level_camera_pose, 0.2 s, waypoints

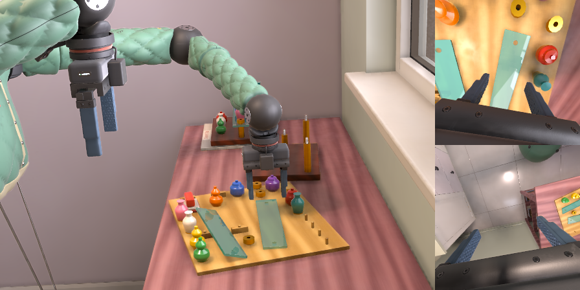R -195 283 944, 0 100 0, 4 0 100, 110. L 79 630 1503, 0 100 0, 100 0 1, 70. Base. Camera 1463, -2 31 95, 100 7 0
R451571486500600500504500600110 L520657626500600500600500501070 B500500500

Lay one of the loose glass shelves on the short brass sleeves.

L520665626
